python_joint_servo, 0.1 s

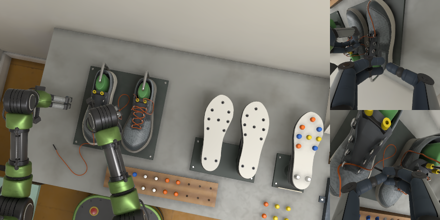R joints -26 27 72 22 -95 76, 608 36 102, 34 -16 -93, 58 -74 34, 0, tips 0 -5 130, 12 4 132, -12 3 131. L joints 6 19 90 -3 -94 -98, 623 197 145, 17 -58 -79, 18 81 -56, 3, tips 0 11 129, 12 -9 130, -12 -9 130. Torso joints 674. Base. Camera 489 -206 1452, 13 4 -99, 19 -98 -1
right.servo_j([-0.453, 0.466, 1.262, 0.379, -1.663, 1.325])
right.gripper.move(0.000)
right.move_thumb(0.000, -0.005, 0.130)
right.move_index(0.012, 0.004, 0.132)
right.move_middle(-0.012, 0.003, 0.131)
left.servo_j([0.099, 0.324, 1.566, -0.051, -1.634, -1.717])
left.gripper.move(0.003)
left.move_thumb(0.000, 0.011, 0.129)
left.move_index(0.012, -0.009, 0.130)
left.move_middle(-0.012, -0.009, 0.130)
torso.move(0.674)
base.move(0.000, 0.000, 0.000)

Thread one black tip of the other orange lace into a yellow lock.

right.servo_j([-0.469, 0.482, 1.203, 0.376, -1.624, 1.324])
right.move_thumb(0.000, -0.001, 0.127)
right.move_index(0.012, 0.000, 0.129)
right.move_middle(-0.012, -0.001, 0.129)
left.servo_j([0.097, 0.323, 1.562, -0.056, -1.628, -1.715])
